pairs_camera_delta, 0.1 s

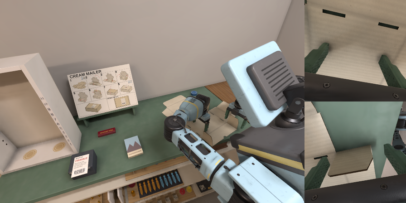R 537 133 966, 1 84 54, 52 46 -72, 104. L 325 161 1004, 13 79 60, -51 -47 72, 96. Base. Camera 753, -8 -81 -58

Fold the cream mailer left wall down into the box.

R: position x=-8 y=-10 z=+11 rotation rx=-0.1 ry=+0.0 rz=+0.0 | L: position x=+1 y=+11 z=+8 rotation rx=+0.1 ry=+0.1 rz=-0.2 grip=+1 | base forward=+0 left=+0 turn_left=+0.0
